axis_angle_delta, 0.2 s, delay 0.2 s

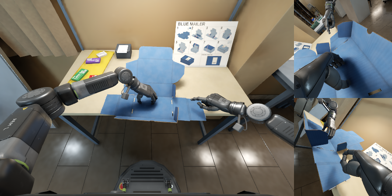R 429 -295 822, 30 30 -91, 65 63 42, 0, tips 33 78 94, 29 110 121, 5 40 64, -10 38 59, -22 38 54. L 478 3 798, 1 -1 -100, 2 100 -1, 55, tips 15 -12 125, 21 -81 126, 4 -82 125, -12 -82 122, -27 -84 109. Base. Head 0 49. Camera 103 -2 1336, 60 0 -80, 0 -100 0

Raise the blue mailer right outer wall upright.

right position: -5.6 -2.5 -2.2; rotation: 0.63 -0.72 -0.28 6.6; thumb: 0.0 0.0 0.0; index: 0.0 0.0 0.0; middle: 0.0 0.0 0.0; ring: 0.0 0.0 0.0; little: 0.0 0.0 0.0
left position: -0.2 0.2 -1.2; rotation: 0.40 0.74 -0.54 0.5; gripper: 3.8; thumb: 0.1 -0.7 0.0; index: 0.0 0.2 0.0; middle: 0.0 -0.1 0.1; ring: 0.0 0.0 0.0; little: 0.0 0.0 0.0
base: 0.0 0.0 0.0
